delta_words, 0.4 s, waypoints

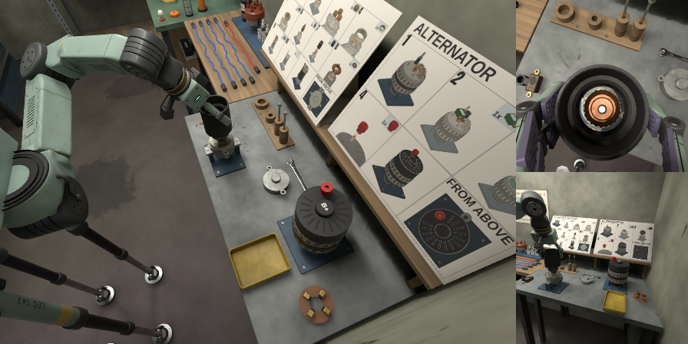R -130 485 534, 37 87 32, 65 0 -76, 78. Base. Camera 679, -3 82 57, 100 4 0

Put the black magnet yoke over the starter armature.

R left 1 down 23 near 1 tipaway 0 close 14 B500500500
